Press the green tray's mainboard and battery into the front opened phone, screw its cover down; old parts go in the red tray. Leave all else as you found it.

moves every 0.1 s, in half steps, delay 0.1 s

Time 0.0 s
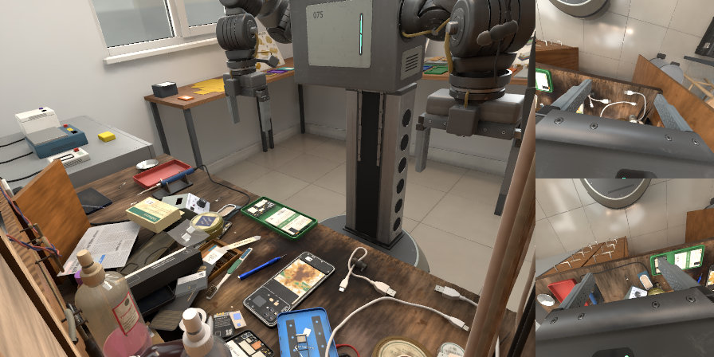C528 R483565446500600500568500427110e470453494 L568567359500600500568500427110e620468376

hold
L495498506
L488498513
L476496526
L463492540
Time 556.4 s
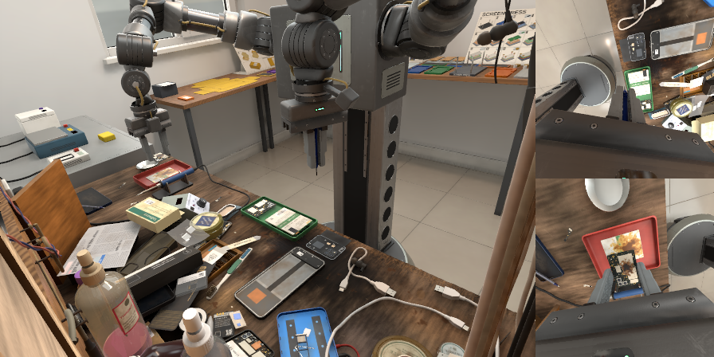C528 R409588470501600500573500569043e410492525 L517570390500600500405500468008e567479363

hold
R500500500
hold
hold
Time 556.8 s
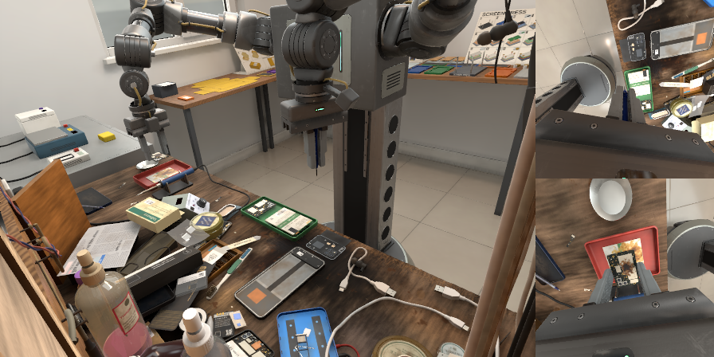C528 R408588471500600501572500569043e410493526 L517570390500600500405500468008e567479363

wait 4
R500506500
R500514500
R500528500
R500536500499500501500
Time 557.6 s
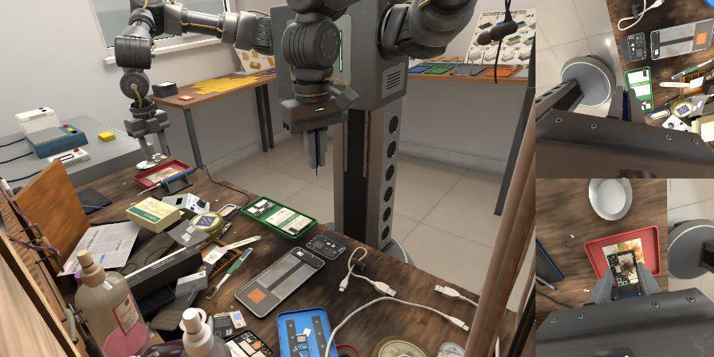C528 R408590471500600501572499569043e410494526 L517570390500600500405500468008e567479363

R501544501
R501542501
R501538501
R501532499
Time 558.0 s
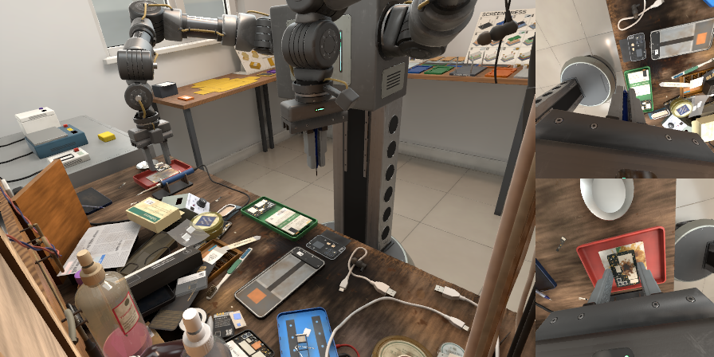C528 R408599471500600500572500569043e408501525 L517570390500600500405500468008e567479363

R501524499
R500516500
R499508501
R500506500
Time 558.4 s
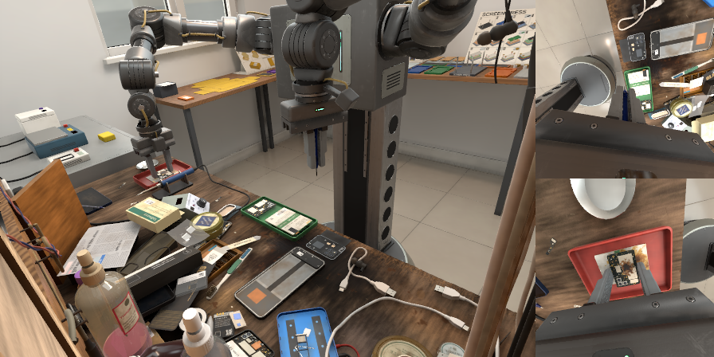C528 R408604471500600500572500569043e408503524 L517570390500600500405500468008e567479363

hold
hold
R500500500499500499510
R500500500499500499509
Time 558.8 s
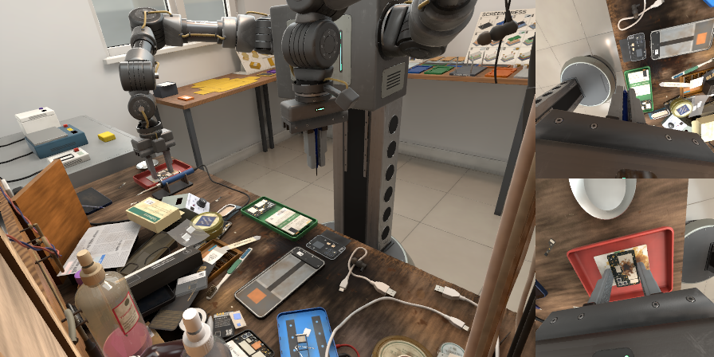C528 R408604471500600500572500569043e408503524 L517570390500600500405500468008e567479363

hold
hold
hold
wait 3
R500492500 L506492505
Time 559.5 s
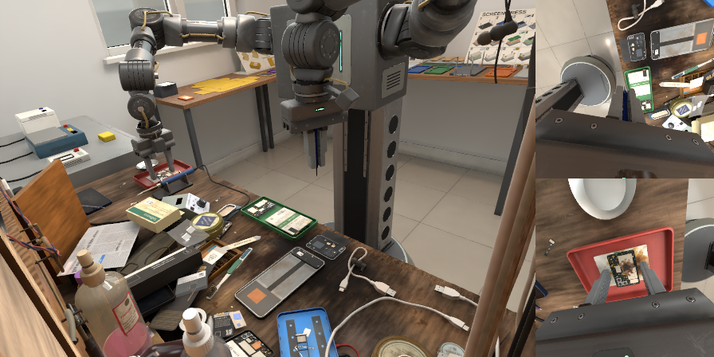C528 R408604471500600500572500569052e408504524 L517570390500600500405500468008e567479363

R503482497500498500497 L513482512
R511464491500492500497e508472491 L525466523
R525450482501486501497e512456487 L534454531
R543438469500474500500 L540448534
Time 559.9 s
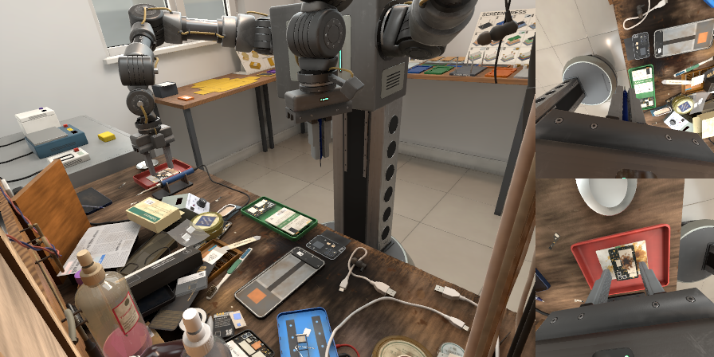C528 R409599470500600500570500572049e408501524 L520565393500600500405499468008e570476364

R558434455500464500500 L538448532
R571444443500456500500 L531460526
R584458433500452500500 L519474518
R592476427500448500500e539474416 L509490508
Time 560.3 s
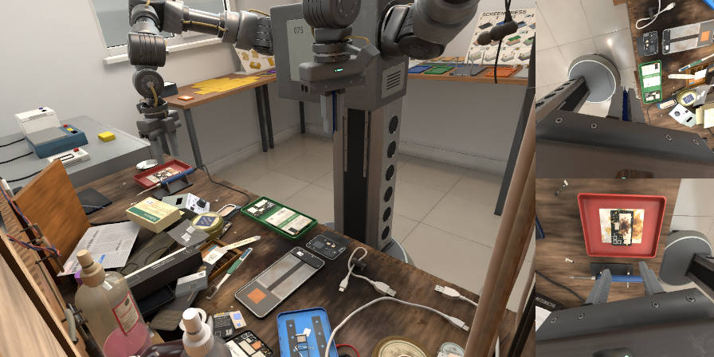C528 R422587460500600499548501587049e412491517 L527556400500600500405499468008e577469366

R596488423500448500500e546480409
R597498424500446500500e551488406 L500500500
R599500422500446500500
R599500422500448500500 L500498500
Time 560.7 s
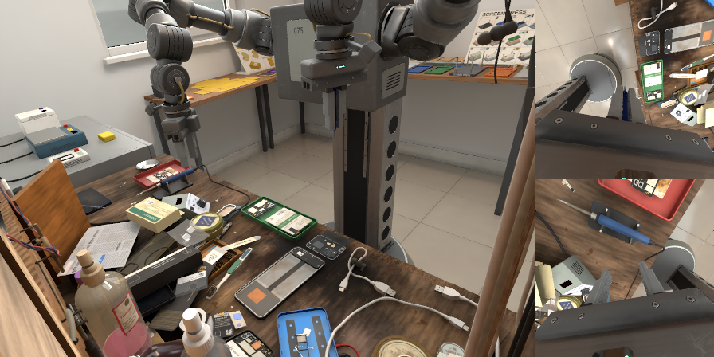C528 R444585442500600500508500600049e424487494 L528555400500600500405500468008e578468367

R600500421500448500500
R597500421499448499500
R596502423499448499500e580498419
R597510424500446500500
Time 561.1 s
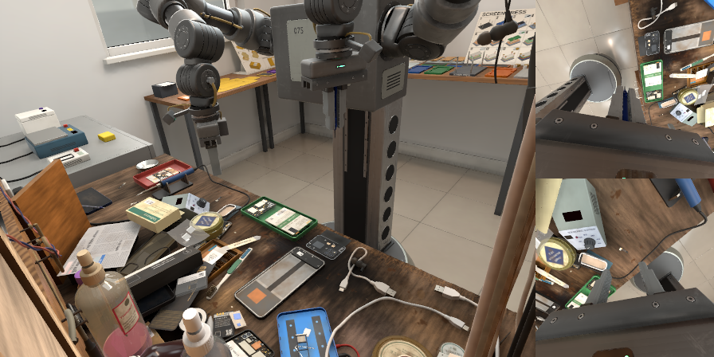C528 R464585426500600500471500596049e439487476 L528555400500600500405500468008e578468367

R593518425500446500500
R584526436499450499500
R569528446499458499500
R548526463500468500500
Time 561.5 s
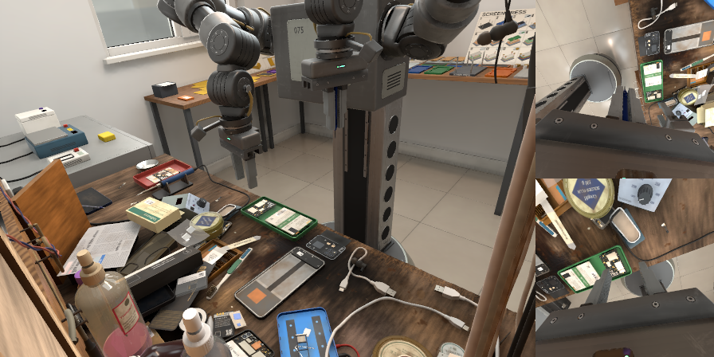C528 R480589413500600500442500581049e453490464 L528555400500600500405500468008e578468367

R530518473500480500500
R515508487499490499500
hold
R499500501
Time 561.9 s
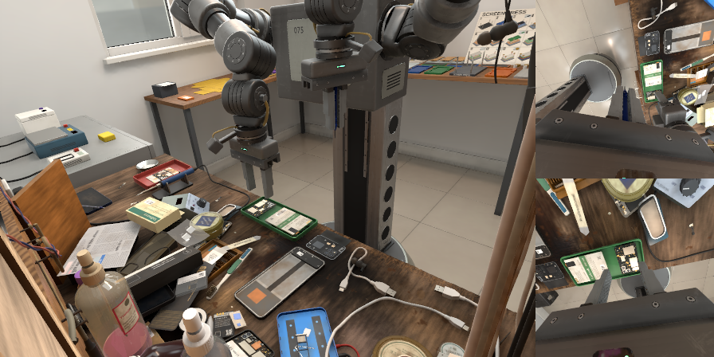C528 R486592408501600500431500573049e461493459 L528555400500600500405500468008e578468367

hold
hold
hold
hold
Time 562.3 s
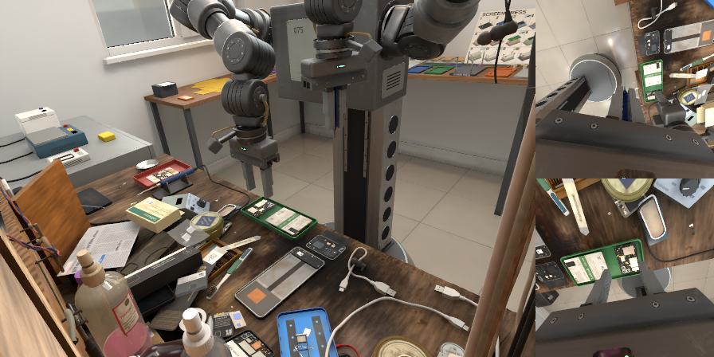C528 R486592408501600500432500573049e461493459 L528555400500600500405500468008e578468367

L500498503
hold
L500498500
hold
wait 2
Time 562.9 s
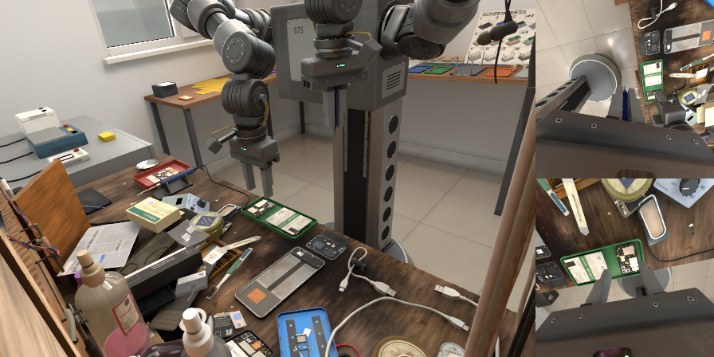C528 R486592409501600500432500573049e461493459 L528554400500600500405500468008e578468367

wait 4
B501500504
B504500516
B508500534
R503502497 B512501552
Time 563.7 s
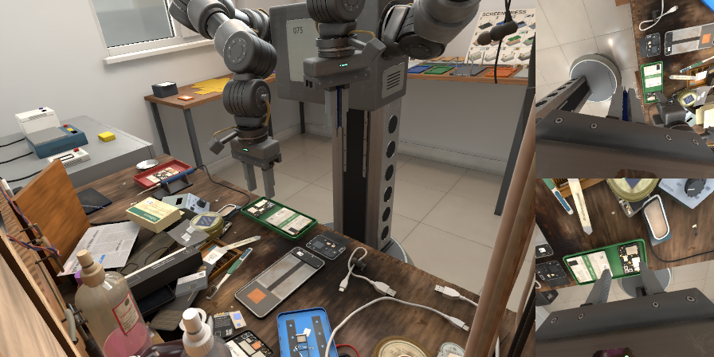C528 R487592406501600500430501571049e461493457 L530554399500600500406500466008e579468367

L506502497 B515501564
B516501566
B515501562
B512501552
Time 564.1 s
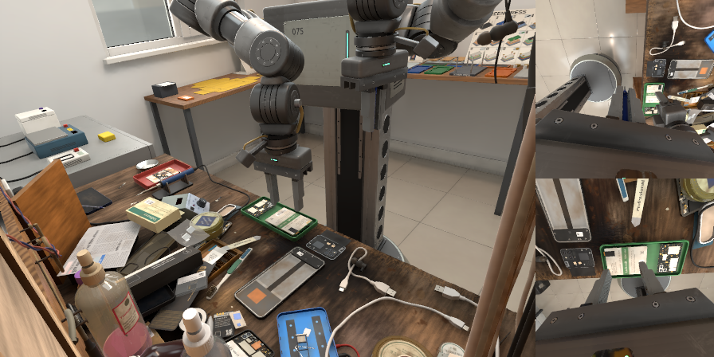C528 R502592391501600500418500558049e467493438 L545555391500600500413500450008e598468368

L497498503 B508500537
B504500517
R497498503 L496498502
hold
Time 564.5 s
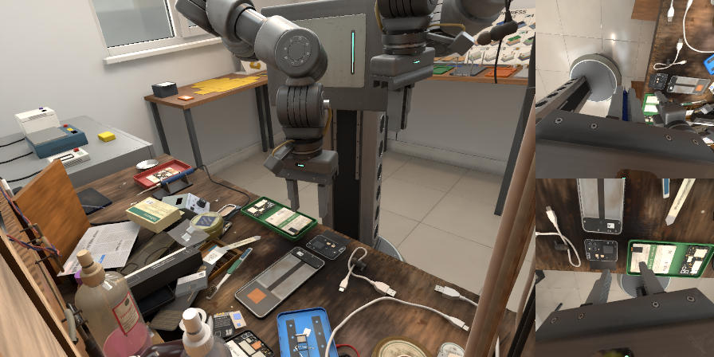C528 R511592384500600500413500550049e473493425 L554555388500600500418500442008e611468371

hold
hold
hold
hold
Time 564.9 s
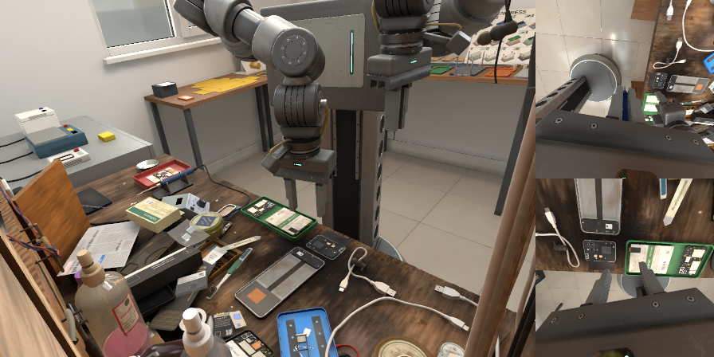C528 R510592385501600500414500550049e472493426 L553554389500600500418500443008e610468371

hold
R493502507501502501500
R485504516503504503494
R473506527504508504500
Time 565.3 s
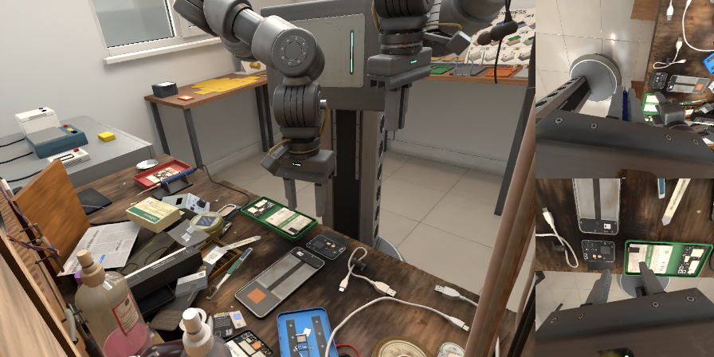C528 R509593386500600501414500551049e472493426 L553554389500600500418500443008e610468371

R462508538506510505500
R451512550506512508494
R443514556507514510494
R440514559509516511494
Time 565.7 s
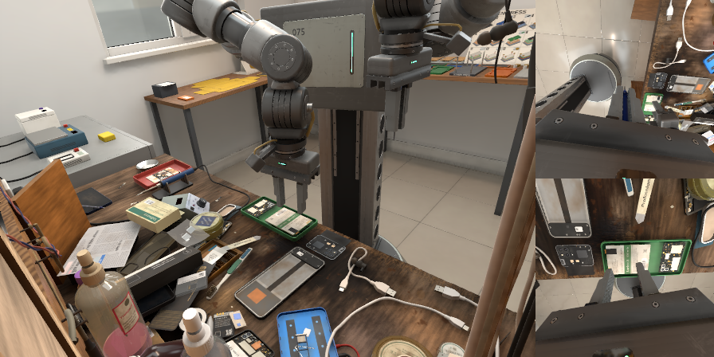C528 R501595394496600505418494557037e466493427 L553554389500600500418500443008e610468371

R439514560509516511494
R440514562509516511494e465498511
R440514559509516511494
R447512555509514511494
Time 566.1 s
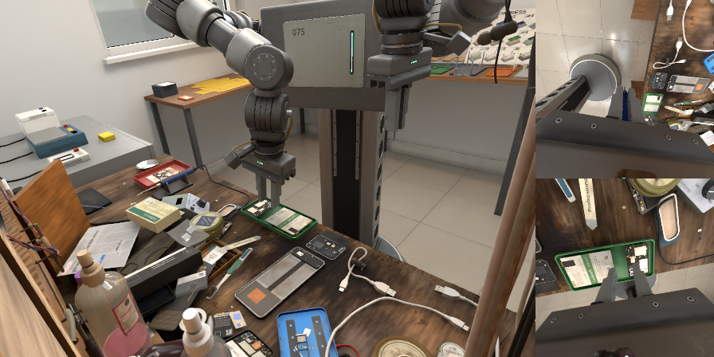C528 R489598406489599512426484566025e457493429 L553555389500600500418500443008e610468371

R454514547507512510494
R465514535505508507494
R475514524503506506494
R488512513502504504495
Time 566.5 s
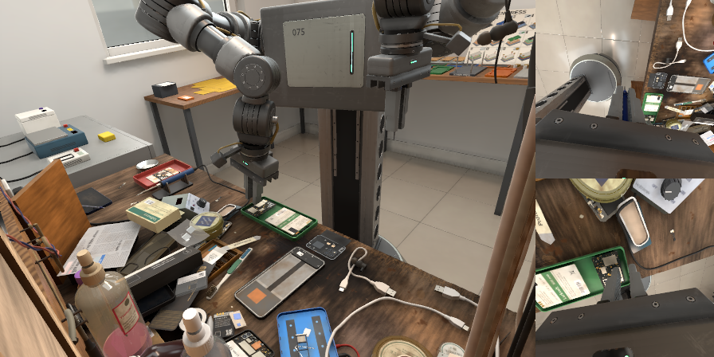C528 R480600415485597516432477570013e451494431 L553554389500600500418500443008e610468371

R497510506501500501496
R501508501500500500497
R500506500500500500497
hold
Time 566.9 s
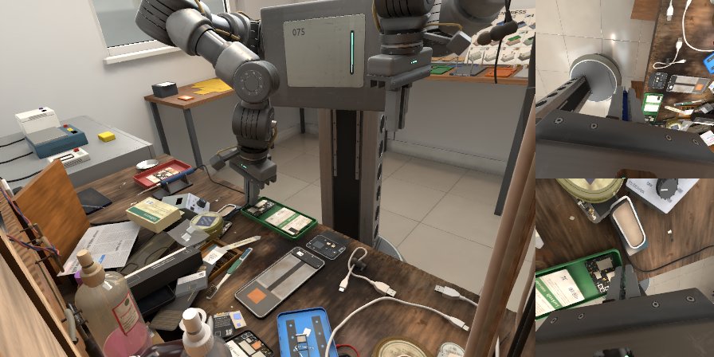C528 R479603416484597517434476571000e450496431 L553554389500600500418500443008e610468371

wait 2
R501500499
R503500497
R504500496
R505500494
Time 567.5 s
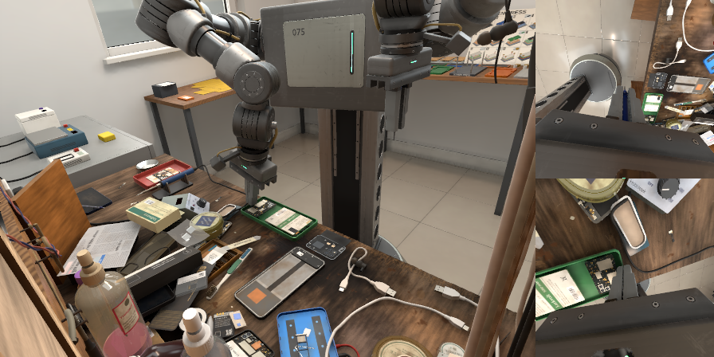C528 R479603416483597517434476571000e451497430 L553554389500600500418500443008e610468371

R505500494
hold
R501498499
hold
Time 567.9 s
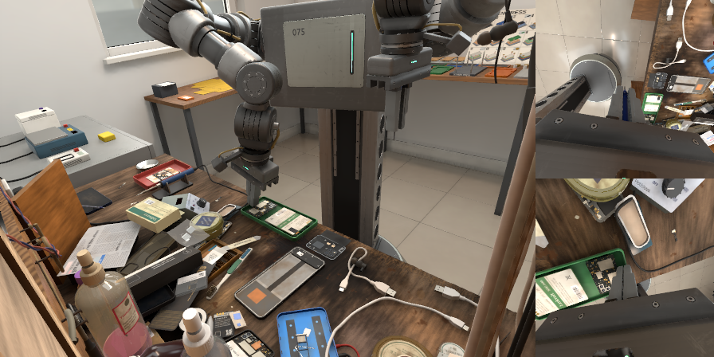C528 R480603415483597517434476571000e452497430 L553554389500600500418500443008e610468371

R501500499
hold
hold
hold
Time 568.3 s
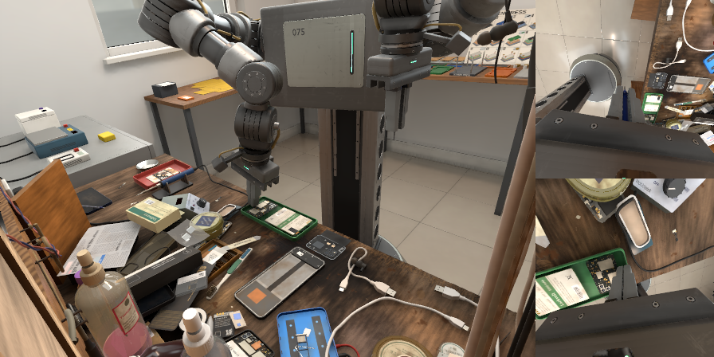C528 R480603415484597517434476571000e452497430 L553554389500600500418500443008e610468371

R499496501
R499492501
R499490501
R499490501
R500490500
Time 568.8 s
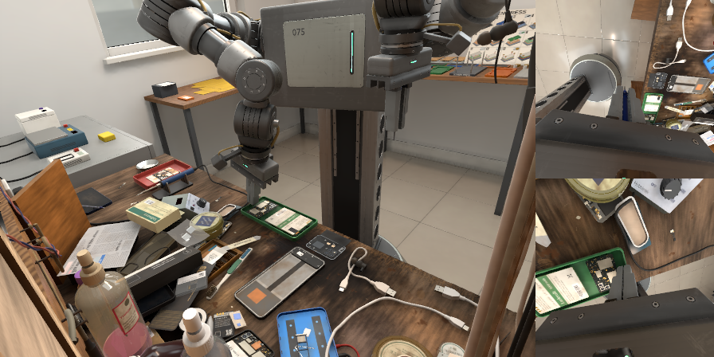C528 R480601415484597517433476571000e452496430 L553554389500600500418500443008e610468371

R500492500
hold
hold
hold
R501492499
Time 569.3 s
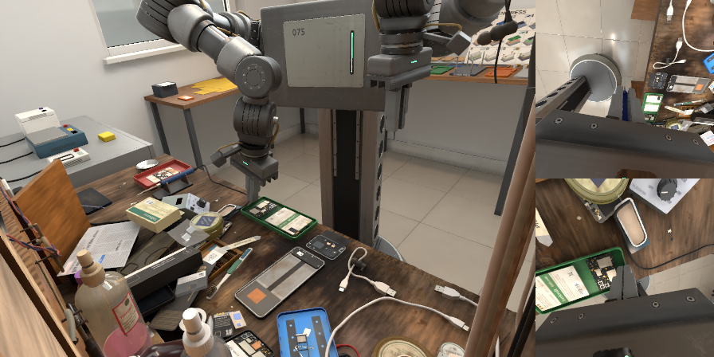C528 R480600415484597517433476571000e452495431 L553554389500600500418500443008e610468371

R503484497499500499540
R508476491494500495540
R515474487490500491540
R520472481484500485535e473474521
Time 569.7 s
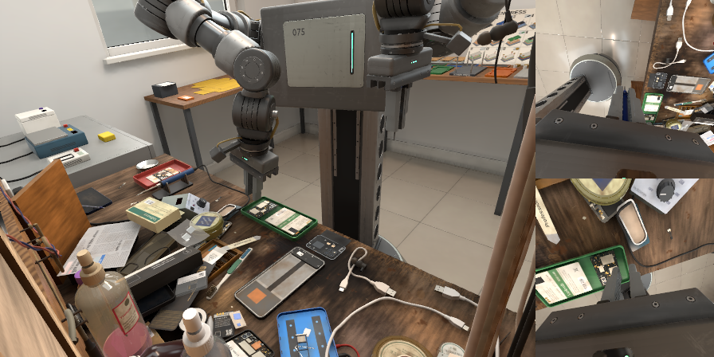C528 R481596413486598515433480571023e451493432 L553554389500600500418500443008e610468371

R522476479479500481500
R518484481481500482500
R514492485487500485500
R508496491493500490500
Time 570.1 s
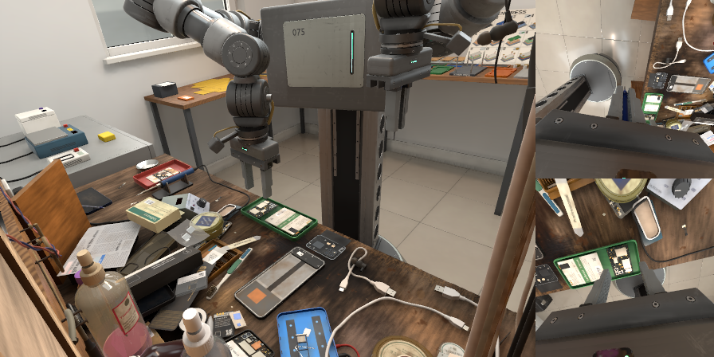C528 R485592410497600502432497573051e444489436 L553554389500600500418500443008e610468371

hold
hold
hold
hold
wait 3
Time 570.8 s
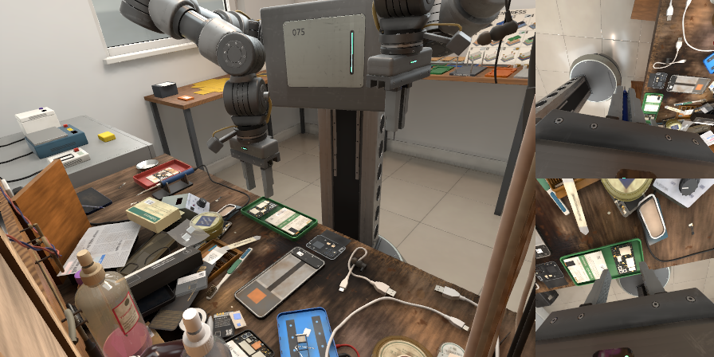C528 R486592409500600500431500573051e442490437 L553554389500600500418500443008e610468371

hold
R500508500
R500518500
R500530500
R501536499
R501538499
